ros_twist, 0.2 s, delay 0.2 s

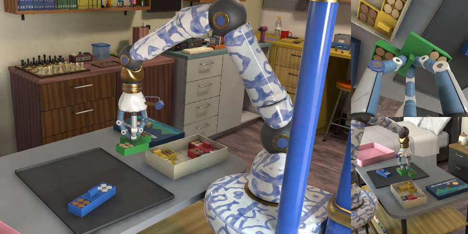R 497 131 977, 0 -4 -100, 10 99 -4, 10, tips 0 -14 146, 10 8 145, -10 8 146. Base. Camera -387 919 1468, 63 -70 -34, -73 -68 5

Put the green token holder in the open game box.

twist: {linear: {x: -0.078, y: -0.217, z: -0.003}, angular: {x: 0.00, y: 0.00, z: 0.00}}
gripper: {position: 0.000}
thumb: {thumb_x: 0.000, thumb_y: 0.000, thumb_z: 0.000}
index: {index_x: 0.000, index_y: 0.000, index_z: 0.000}
middle: {middle_x: 0.000, middle_y: 0.000, middle_z: 0.000}
cmd_vel: {linear: {x: 0.000, y: 0.000}, angular: {z: 0.00}}
